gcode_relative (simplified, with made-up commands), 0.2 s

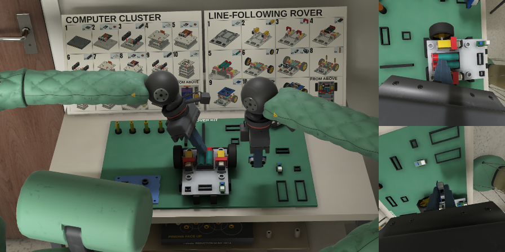R 631 -225 92, 1 0 -100, -98 -20 -1, 13. L 674 -69 74, -3 -47 -88, -100 7 0, 0. Camera -556 -355 1190, 75 19 -64, 21 -98 -4

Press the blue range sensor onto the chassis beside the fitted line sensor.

T1 G91 G1 X-35.1 Y41.1 Z2.6 A0.0 B0.0 C0.0 S0.0
T2 G91 G1 X-0.1 Y-0.3 Z0.0 A0.0 B0.0 C0.0 S0.2
